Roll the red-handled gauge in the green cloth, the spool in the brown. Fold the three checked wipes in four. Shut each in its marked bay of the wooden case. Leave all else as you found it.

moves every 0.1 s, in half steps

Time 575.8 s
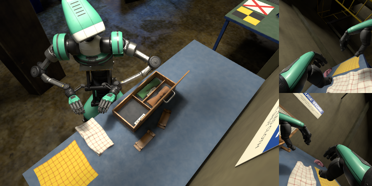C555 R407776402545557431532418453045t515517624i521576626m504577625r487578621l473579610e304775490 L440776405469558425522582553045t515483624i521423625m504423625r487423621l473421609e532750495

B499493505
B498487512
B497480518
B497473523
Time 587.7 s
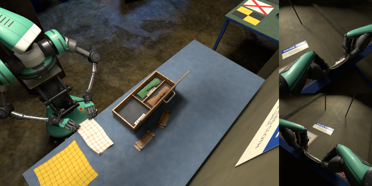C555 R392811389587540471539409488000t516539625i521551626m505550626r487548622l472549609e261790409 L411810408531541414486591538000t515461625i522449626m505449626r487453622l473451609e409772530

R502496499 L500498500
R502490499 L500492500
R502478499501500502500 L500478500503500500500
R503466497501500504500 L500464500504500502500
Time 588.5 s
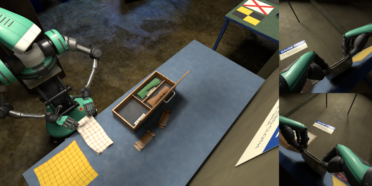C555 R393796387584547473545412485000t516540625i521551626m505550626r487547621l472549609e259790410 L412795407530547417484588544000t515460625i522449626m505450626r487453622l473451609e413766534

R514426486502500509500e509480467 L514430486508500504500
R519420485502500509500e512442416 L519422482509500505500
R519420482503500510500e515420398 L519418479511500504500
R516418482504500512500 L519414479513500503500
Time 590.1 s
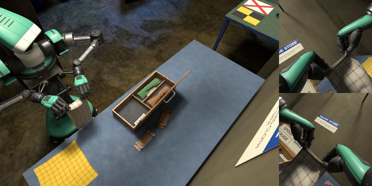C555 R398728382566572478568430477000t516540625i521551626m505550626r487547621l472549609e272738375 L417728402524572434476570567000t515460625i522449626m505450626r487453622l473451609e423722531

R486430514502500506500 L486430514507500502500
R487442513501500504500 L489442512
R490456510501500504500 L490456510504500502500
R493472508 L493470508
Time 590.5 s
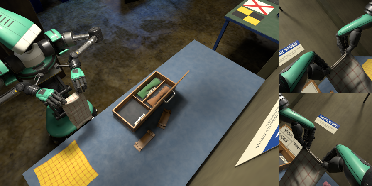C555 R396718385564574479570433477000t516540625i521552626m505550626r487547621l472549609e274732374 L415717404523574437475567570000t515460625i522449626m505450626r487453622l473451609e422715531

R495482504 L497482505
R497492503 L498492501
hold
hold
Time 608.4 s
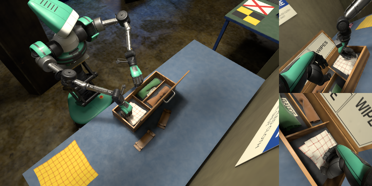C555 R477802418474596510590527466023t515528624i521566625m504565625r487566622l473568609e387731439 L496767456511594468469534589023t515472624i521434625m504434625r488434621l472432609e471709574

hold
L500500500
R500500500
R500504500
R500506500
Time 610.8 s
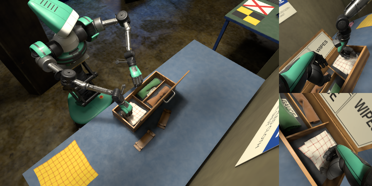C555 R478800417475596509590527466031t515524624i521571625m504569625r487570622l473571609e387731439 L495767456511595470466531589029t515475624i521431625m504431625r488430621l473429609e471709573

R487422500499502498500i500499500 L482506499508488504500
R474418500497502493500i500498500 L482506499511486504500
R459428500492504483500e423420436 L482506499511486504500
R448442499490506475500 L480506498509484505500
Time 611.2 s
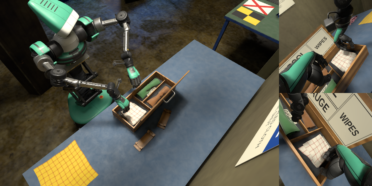C555 R472785417483598506591518463030t515524624i521569625m504569625r487570622l473572609e378718430 L492769456510597478457524587029t515475624i521431625m504431625r488430621l473429609e471707570

R436450503489506470500 L482506499509484505500
R430452505489506470500 L482506499509486505500
R431456507489504473500 L482506499511486504500
R438462506490504475500 L484506500508488504500
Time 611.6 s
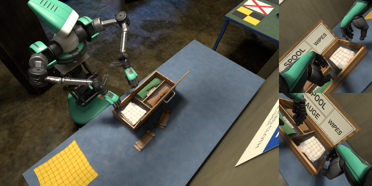C555 R459775418504600497591495458030t515524624i521569625m504569625r487570622l473572609e356705420 L488770456509599486447516583029t515475624i521431625m504431625r488430621l473429609e471706566

R455472505493504482500 L489504499507492502500
R473482504496502488500 L494502499504494502500
R487492503
R496498501 L500500500
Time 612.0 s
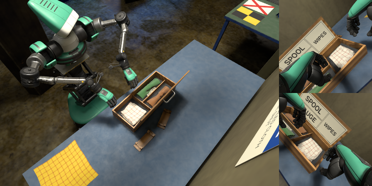C555 R454772418512599494590487457030t515524624i521569625m504569625r487570622l473572609e346703417 L487771456508599488443514581029t515475624i521431625m504431625r488430621l473429609e470705564

hold
hold
hold
B500498500
B499493500
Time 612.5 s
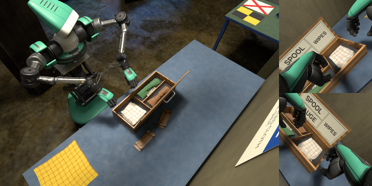C555 R454772418512599494590487457030t515524624i521569625m504569625r487570622l473572609e346703417 L487771456508599488444514581029t515475624i521431625m504431625r488430621l473429609e470705564

B499486499
B498479498
B498473498
B497467498
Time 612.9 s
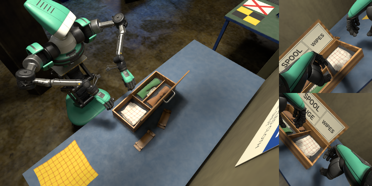C555 R448772412511599494589487457030t515524624i521569625m504569625r487570622l473572609e340703412 L481771450508599488444514582029t515475624i521431625m504431625r488430621l473429609e465705558

B497461498
B496456497
B496451497
B496447496
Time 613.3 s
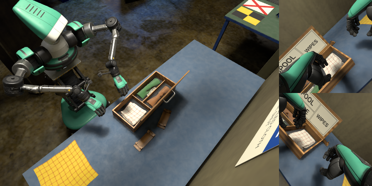C555 R435772399511599494589487456030t515524624i521569625m504569625r487570622l473572609e326703399 L468771437508599488445514582029t515475624i521431625m504431625r488430621l473429609e452705545

B495443496
B495440496
B495437496
B495435495
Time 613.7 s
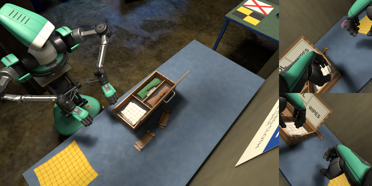C555 R416772381511599494589487455030t515524624i521569625m504569625r487570622l473572609e308703382 L449771418508599488446514583029t515475624i521431625m504431625r488430621l473429609e435705526

B494434495
B494434496
B494434496
B495435495
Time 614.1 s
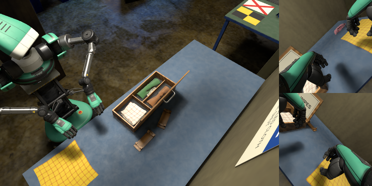C555 R394772361511599494588487454030t515524624i521569625m504569625r487570622l473572609e286703364 L428771397507599488447514583029t515475624i521431625m504431625r488430621l473429609e416705506

B495437495
B495439496
B495441496
B495445496
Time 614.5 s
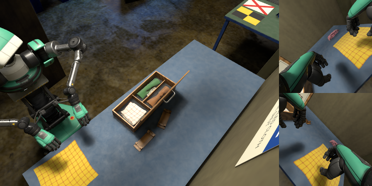C555 R374772342511599494587487453030t515524624i521569625m504569625r487570622l473572609e266703347 L409771378507599488448514584029t515475624i521431625m504431625r488430621l473429609e397705487

B496449496
B496453497
B497458498
B497464498
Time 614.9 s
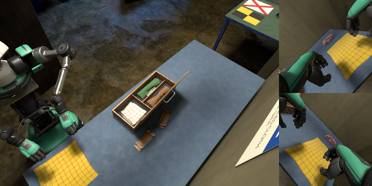C555 R358772328511599494587487452030t515524624i521569625m504569625r487570622l473572609e250703334 L393771364507599488448514585029t515475624i521431625m504431625r488430621l473429609e383705473

B498470498
B498477498
B498483499
B499489499
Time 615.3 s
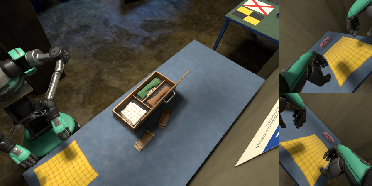C555 R350772321511599494587487452030t515524624i521569625m504569625r487570622l473572609e242703327 L385771356507599488449514585029t515475624i521431625m504431625r488430621l473429609e375705466

hold
hold
hold
hold
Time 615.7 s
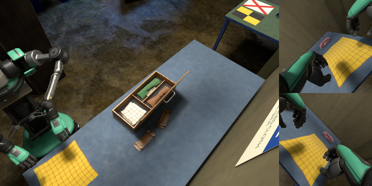C555 R350772320511599494587487452030t515524624i521569625m504569625r487570622l473572609e241703326 L384771356507599488449514585029t515475624i521431625m504431625r488430621l473429609e374705465

hold
hold
R500506500 L500504497
R504512499501500502500 L502514496501500502500
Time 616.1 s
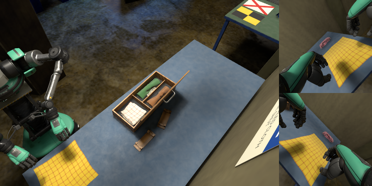C555 R349772320511599493587487452030t515524624i521569625m504569625r487570622l473572609e241703326 L384771355507599488449514585029t515475624i521431625m504431625r488430621l473429609e374705465

R507526497504500502500 L504526489503500503500
R509538495505500503500 L505538483504500505500
R509550492508502504500 L506546479503500507500
R511554494508502504500 L507552477505500509500
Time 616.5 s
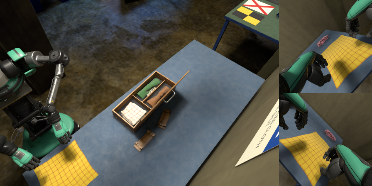C555 R351778319509599496587490451030t515524624i521569625m504569625r487570622l473572609e245707325 L385777353504599490449511585029t515475624i521431625m504431625r488430621l473429609e375709460

R512556493508502504500e528522500 L507556477505500509500e496520460
R512556493507500505500 L507556477506500508500e494524458
R512556493508502504500 L508556478505500506500e495530463
R512558493508502504500 L506556479503500507500e495534463
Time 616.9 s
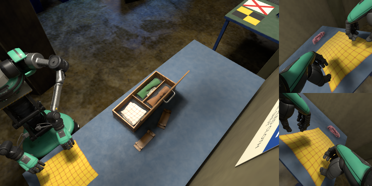C555 R353791318506600503586497450030t515524624i521569625m504569625r487570622l473572609e250712326 L386790348497600495448503586029t515475624i521431625m504431625r488430621l473429609e374714452

R509558492505502503500 L506558482502498506500
R509554492504500502500 L506556485503498503500
R506552495 L504554489501500502500
R505544496 L504546492
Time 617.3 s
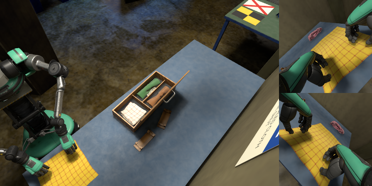C555 R355803317504600507586500450030t515524624i521569625m504569625r487570622l473572609e255719326 L387802345494600497448500585029t515475624i521431625m504431625r488430621l473429609e373721446

R503532497 L503532497
R502520499 L502520499
L500508500
hold
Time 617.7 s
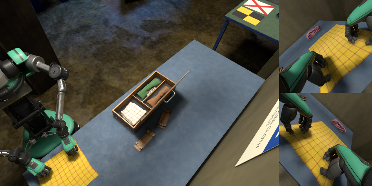C555 R356808316504600506586500449030t515524624i521569625m504569625r487570622l473572609e257722326 L388807344494600497448500585029t515475624i521431625m504431625r488430621l473429609e373724444

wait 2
R500500500
R500504500 L500504500
R500508503 L500508500
R500510503 L498510501
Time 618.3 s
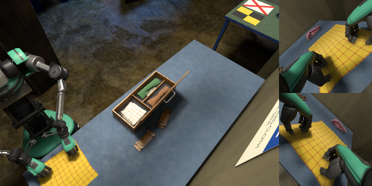C555 R356809316504600506586500449030t515524624i521569625m504569625r487570622l473572609e257722326 L388808344494600496448500585029t515475624i521431625m504431625r488430621l473429609e373725444

R500510500 L500508500
L500506500
L500504500
Rt500501500 L500504500
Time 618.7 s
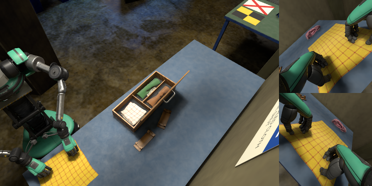C555 R356809316504600506586500449030t515524624i521569625m504568625r487570622l473572609e257723326 L388809344494600496448500585029t515475624i521431625m504431625r488430621l473429609e372726444

Rm500501500
hold
Rm500502501
Rt500501501
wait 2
Lm499500501
hold
R498504501 L497504503
R497502503 L497504505
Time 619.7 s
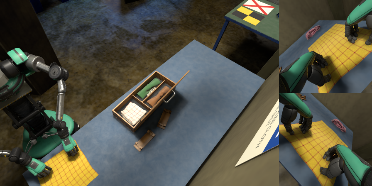C555 R356809316504600506586500449029t515525625i521569625m504569625r487570622l473572609e257723326 L388809344494600496448500585029t515475624i521431625m503430625r488430621l473429609e372726444

R492502506t501500499 L492504509
R489502512 L489504514
R486502514t501498499 L482504519m501502499
R484502518t500499500m500498500 L479504522m501504499
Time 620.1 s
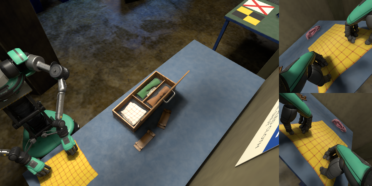C555 R354809318504600506586499449031t516525624i521569625m504572626r487570622l473572609e255722326 L386809346495600496448501585031t515475624i521431625m503427626r488430621l473429609e373725446

R483502517 L479504522m501505499
R484504518t500502500i500499500m500497499r500495500l500496500 L481502521m501503499r500502500l500501500
R483504517t500507499i500497500m500496499l500495500 L482502522t500495499i500502500m500503499r500505500l500504500
R481502518t500511498i500495499m500495498 L481502521t501491498i500504499m500503499
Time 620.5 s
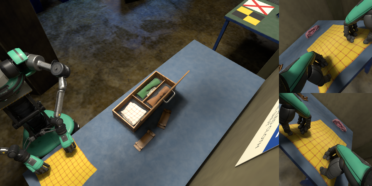C555 R351809321504600506586499449029t516526624i521568625m504572626r487566622l472569609e252722325 L382809350494600496448501585029t515474624i521431625m504429625r488432621l473430609e375724450

R481502518t500508498r500498500 L481502521t501490498i500505499m500503499
R484502518t500503499m500496499r500498500l500498500 L481502521l500502500
R487500516t500498500r500498500l500498500 L484502518t499508502i500496501m500501500r500495500l500496500
R489500512t500496502i500501501 L487500516m500501501r500495500
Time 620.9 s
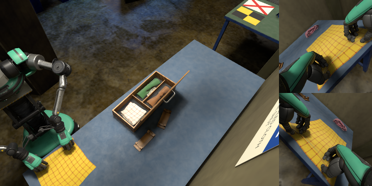C555 R348809325504600506586500449018t516533622i521564624m504568624r487564622l472566609e250722324 L379809354494600496448500585019t516466622i521435624m504430625r488434621l473432609e376724453

R492502509t500496502 L489502512
R495502507t500497501r500499500 L491502508
Rr500498500l500498500 Lm500503500
R497502503m500498501 L497504503
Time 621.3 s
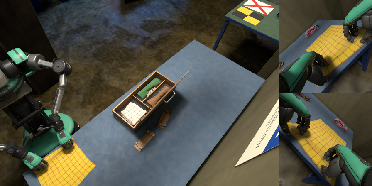C555 R347809326504600506586500449021t515531623i521566625m504568625r487562622l472565609e249722324 L377809356495600496448501585031t515475624i521431625m504428626r488430621l473428609e376723455

Lm500504499
Lm500505499
hold
R498504501501500504500 L498502501504500502500m500505499
R497502503503500507500 L498502501507500505500
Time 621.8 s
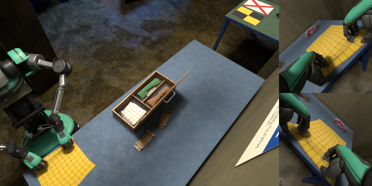C555 R347809326504600506586500449022t515529624i521566625m504568626r487561622l472563609e249722324 L377809356494600497448500585030t515476624i521431625m504430626r488430621l473428609e376723454

R497502503506500511500t500499501 L500502500511500507500
R495502504507500512500t500496501i500503500m500500499r500508500l500508500 L500500500512500508500
R497502505507500512500t500495500i500504500m501501499r500509500l500509500 L498500501512502508500
R497500505507500512500t500496500 L498500501512502508500
